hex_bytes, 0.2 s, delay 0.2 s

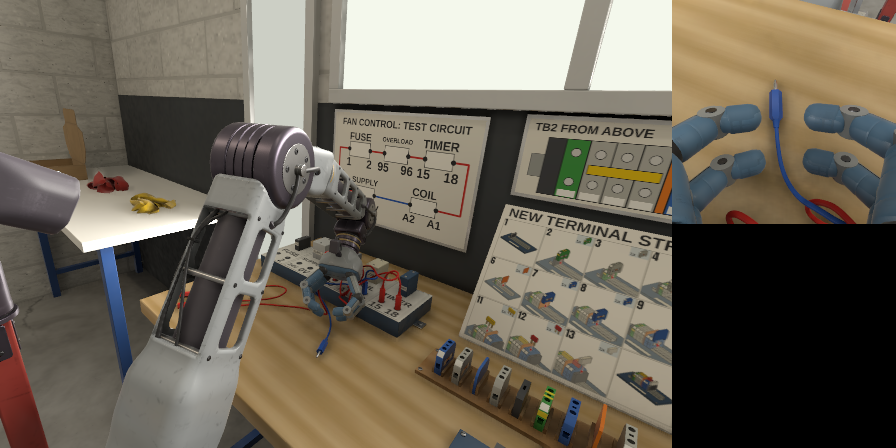R 0 400 596, -24 68 -70, -95 0 32, 27, tips 19 -22 131, 18 21 130, -18 21 131, -18 -22 131. Base. Camera 1246, 2 32 95, 100 -5 0

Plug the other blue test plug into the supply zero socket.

7F27E68C88128047EBDFA8008218018007D98008007DA800800826800800800800
